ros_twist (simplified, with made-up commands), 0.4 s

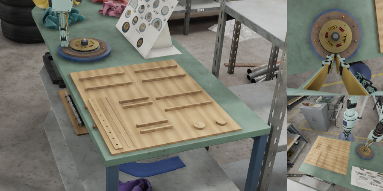R 290 658 57, 0 0 -100, 34 -94 0, 9. Base. Camera 1235 -1117 919, -26 83 -50, 95 32 4

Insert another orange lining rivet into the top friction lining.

twist: {linear: {x: 0.000, y: 0.000, z: -0.011}, angular: {x: 0.00, y: 0.00, z: 0.00}}
gripper: {position: 0.000}
cmd_vel: {linear: {x: 0.000, y: 0.000}, angular: {z: 0.000}}
